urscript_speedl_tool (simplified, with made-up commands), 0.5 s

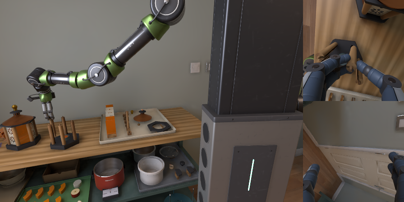R 551 240 1068, 9 53 84, 6 -84 53, 126, tips 0 -75 146, 12 74 147, -12 74 147. L -575 328 862, 3 100 -3, -39 4 92, 9, tips 0 13 144, 12 -14 146, -12 -13 146. Base. Camera 487, -1 29 96, 100 3 0

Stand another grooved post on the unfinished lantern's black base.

right: speedl(in_tool([0.000, 0.000, 0.000, 0.00, 0.00, 0.00]), a=5)
right: rq_move(0)
right: set_thumb([0.000, 0.000, 0.000])
right: set_index([0.000, 0.000, 0.000])
right: set_middle([0.000, 0.000, 0.000])
left: speedl(in_tool([0.000, -0.002, 0.003, 0.00, 0.00, 0.00]), a=5)
left: rq_move(255)
left: set_thumb([0.000, 0.000, 0.000])
left: set_index([0.000, 0.000, 0.000])
left: set_middle([0.000, 0.000, 0.000])
set_base([0.000, 0.000, 0.000])
